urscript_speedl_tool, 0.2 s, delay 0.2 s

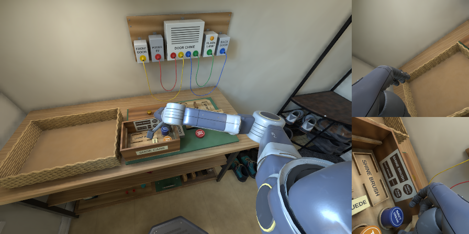R -52 509 436, 18 96 23, -66 -6 75, 31, tips 15 15 124, 15 78 125, 7 43 67, -10 42 59, -22 40 53. L -497 233 224, 0 100 0, 29 0 -96, 96, tips 15 12 123, 21 -106 124, 4 -106 125, -13 -107 122, -28 -104 102. Base. Head -17 46. Camera 607, 0 72 69, 100 0 0

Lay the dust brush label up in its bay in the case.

speedl(in_tool([-0.215, -0.052, 0.045, 0.28, 0.24, 0.34]), a=5) # right
rq_move(190) # right
set_thumb([0.000, 0.001, 0.000]) # right
set_index([0.003, 0.000, 0.000]) # right
set_middle([0.000, 0.000, 0.000]) # right
set_ring([0.000, 0.000, 0.000]) # right
set_little([0.000, 0.000, 0.000]) # right
speedl(in_tool([-0.002, 0.000, 0.001, 0.00, 0.00, 0.00]), a=5) # left
rq_move(0) # left
set_thumb([0.000, 0.000, 0.000]) # left
set_index([0.000, 0.000, 0.000]) # left
set_middle([0.000, 0.000, 0.000]) # left
set_ring([0.000, 0.000, 0.000]) # left
set_little([0.000, 0.000, 0.000]) # left
set_base([0.000, 0.000, 0.00])
set_head([0.00, 0.00])
